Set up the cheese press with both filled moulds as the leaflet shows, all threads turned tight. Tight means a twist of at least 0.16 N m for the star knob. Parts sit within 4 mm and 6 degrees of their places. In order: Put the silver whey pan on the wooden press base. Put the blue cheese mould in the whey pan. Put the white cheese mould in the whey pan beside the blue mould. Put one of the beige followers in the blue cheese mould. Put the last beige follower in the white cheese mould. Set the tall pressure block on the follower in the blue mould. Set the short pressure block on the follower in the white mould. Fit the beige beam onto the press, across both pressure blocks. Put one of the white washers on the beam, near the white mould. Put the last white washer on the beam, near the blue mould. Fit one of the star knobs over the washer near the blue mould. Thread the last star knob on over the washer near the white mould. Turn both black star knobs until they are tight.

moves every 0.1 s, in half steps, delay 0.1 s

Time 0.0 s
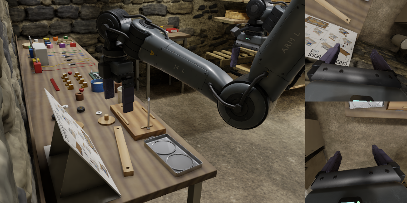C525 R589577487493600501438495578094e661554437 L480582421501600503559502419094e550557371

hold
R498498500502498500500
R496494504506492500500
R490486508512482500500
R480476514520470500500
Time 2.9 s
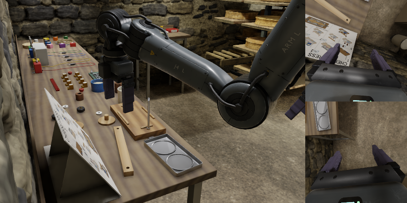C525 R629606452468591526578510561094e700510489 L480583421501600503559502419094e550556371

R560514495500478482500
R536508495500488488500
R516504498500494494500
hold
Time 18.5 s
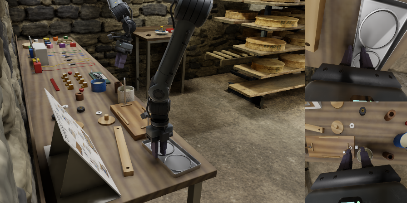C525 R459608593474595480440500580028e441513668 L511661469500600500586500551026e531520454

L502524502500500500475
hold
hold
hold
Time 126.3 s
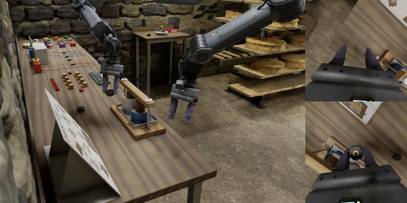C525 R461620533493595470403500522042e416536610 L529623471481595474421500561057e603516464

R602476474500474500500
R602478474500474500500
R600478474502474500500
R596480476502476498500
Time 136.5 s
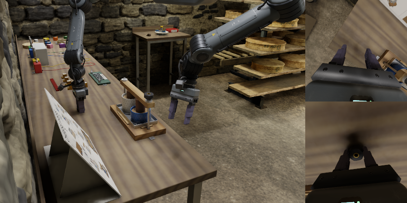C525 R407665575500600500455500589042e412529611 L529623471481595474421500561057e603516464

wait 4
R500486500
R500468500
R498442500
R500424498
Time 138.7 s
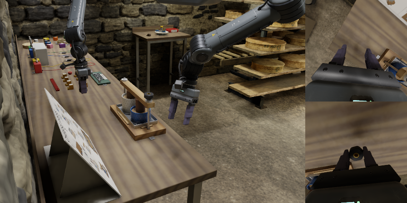C525 R416639583500600500462500592042e416511631 L528623471479595476425500567057e602516458

B480542445
B478547438
B477552433
B475555428
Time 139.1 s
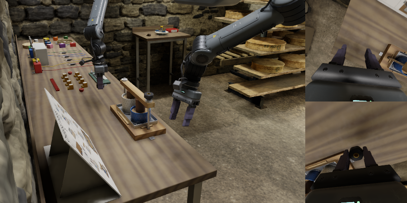C525 R439639600500600500480500598042e448511647 L528623468475595480439500579057e598516442

B474558425
B474559424
B474559423
B475557425
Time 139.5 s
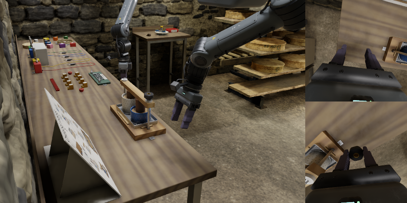C525 R472639615500600500503500600042e492511658 L528623465471595487460500591057e590516423

B476555428
B477552433
B479547439
B481541446
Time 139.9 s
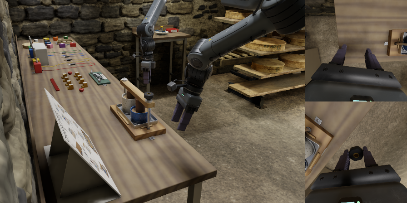C525 R500639620499600500522500598042e523511660 L527623463469595493478500597057e581516412

B483534454
R498500502500500498500 B486527463
B490520473
B494512484
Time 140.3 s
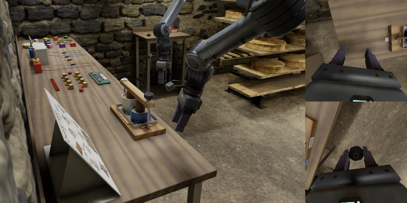C525 R522639621500600500536500593042e554511656 L526623462468595497492500600057e570516402

hold
hold
hold
hold
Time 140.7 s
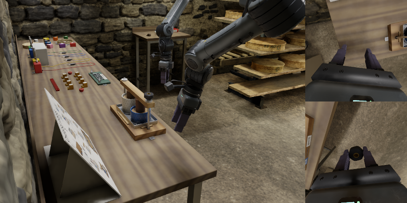C525 R523639622500600500537500593042e556511656 L526623462468595497493500600057e570516401

hold
hold
R490494492500498500500
R478488482500496500500
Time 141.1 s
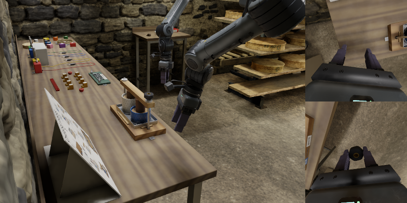C525 R522638621500600500536500593042e555511655 L526623462468595497493500600057e570516401

R459478471500492500500
R445472459500490500500
R435466451500490500500
R433464447500488500500
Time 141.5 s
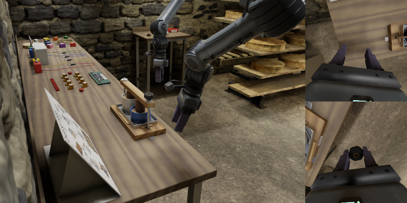C525 R513634614500600500531500595042e551510651 L526623462468595497493500600057e570516401

R431462447502486500500
R431462447502486500500
R431462447500488500500
R431464447500488500500e459484443
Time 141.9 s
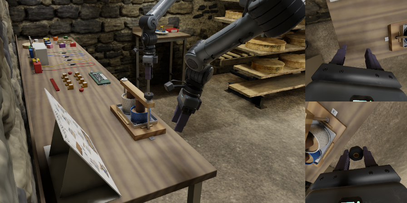C525 R495624600500600500520500598042e539508638 L526623462468595497493500600057e570516401

R431464447500488500500e459482437
R431464447500488500500
R437466451500488500500
R443468455500488502500
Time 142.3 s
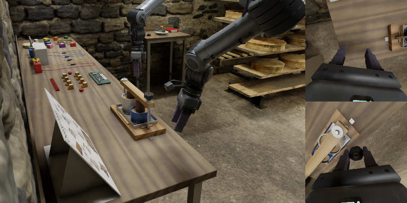C525 R482617590500600500511500599042e532505627 L526623462468595497493500600057e570515402

R457478467500492502500
R472486479500496500500
R486492490500498500500
hold
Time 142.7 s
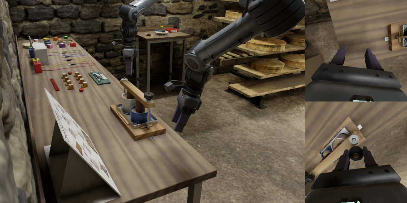C525 R474612583500600500506500600042e527504616 L526623462468595497493500600057e570515401

hold
hold
hold
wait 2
R488506500
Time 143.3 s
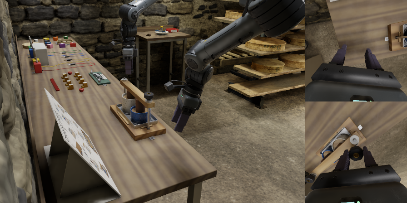C525 R474612583500600500506500600042e528504616 L526623462468595497493500600057e570515401

R476514502
R470518501
R470522501
R482522500
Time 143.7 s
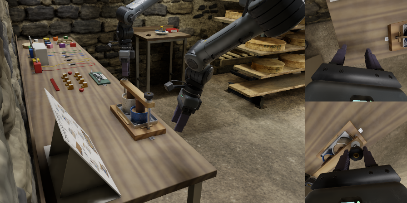C525 R469616584500600500506500600042e527506610 L526623462468595497493500600057e570515401

R494520500
hold
R500504500500498500500
hold
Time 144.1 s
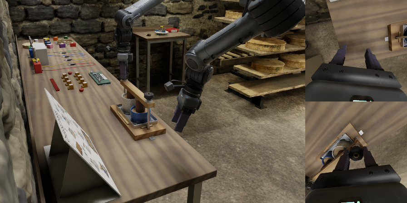C525 R467619584500600500506500600042e526510605 L526623462468595497493500600057e570515401

hold
R500504500500522500500
R500504500500548500500
R500504500500574500500
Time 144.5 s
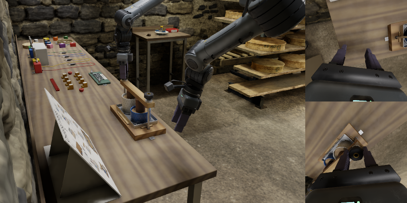C525 R467619584500600500517500599042e527510605 L526623462468595497493500600057e570515401

R500504500500596500500
R500504500500604500500
R500504500500604500500
R500504500500606500500
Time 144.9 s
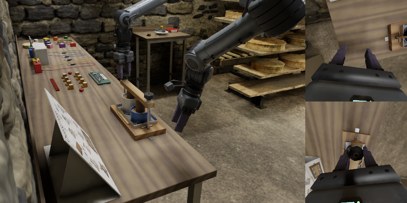C525 R467619584500600500583500556042e528515606 L526623462468595497493500600057e570515401

R502504500500606500500
R502504500500606500500
R502504500500606500500
R502504500500606500500
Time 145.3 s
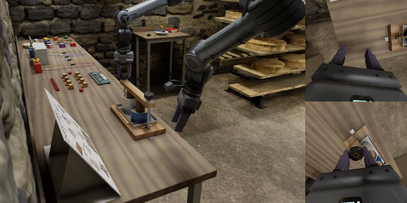C525 R467619584500600500598500479042e530519606 L526623462468595497493500600057e570515401

R502504500500604500500
R502504500500604500500
R500504498500602500500
R500504500500584500500
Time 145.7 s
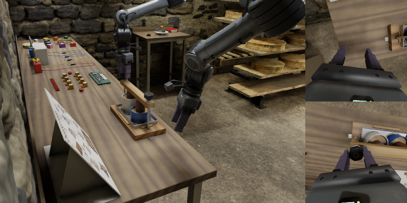C525 R467619584500600500554500416042e531522606 L526623462468595497493500600057e570515401

R500502500500560502500
R500498500500532502500
R500494500500512500500e498494508
R500492500
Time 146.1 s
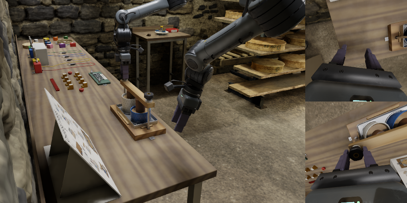C525 R468619584500600500528500404042e531523607 L526623462468595497493500600057e570516401

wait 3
R500496500
R500498500500500500511
hold
hold
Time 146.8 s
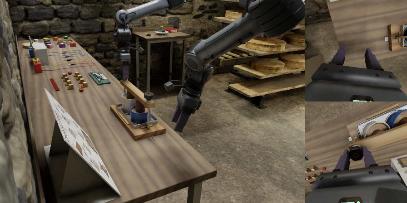C525 R468619584500600500528500404042e531523607 L526623462468595497493500600057e570516401

hold
hold
hold
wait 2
L500484500
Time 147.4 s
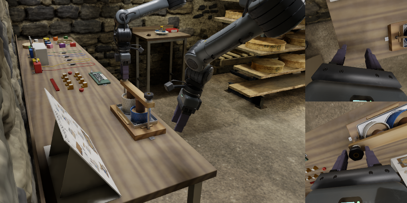C525 R468619584500600500528500404053e531522607 L526623462468595497493500600057e570516401

L498470504
L486466526500494496500
L475468552502486490500
L463474575502482488500
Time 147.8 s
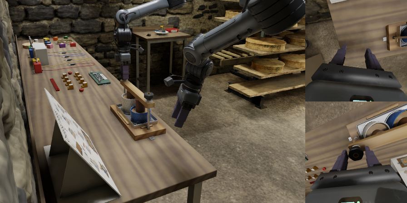C525 R468619583500600500528500404053e531522607 L524617466470595497489500599057e564515405

R500500500 L462480583502480486500
L460482589502478484500e420510593
L460484587502478484500e428504595
L462484589504480486500e436492593
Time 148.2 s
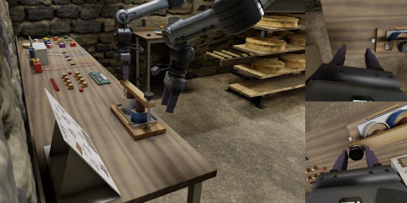C525 R468618584500600500528500404053e531522607 L515613484482598495474500597057e547518425

L462484589506480486500e436470595
L460482589506478486500e442464599
L460482587506478488500e454466597
L464490585506480488500e468482593
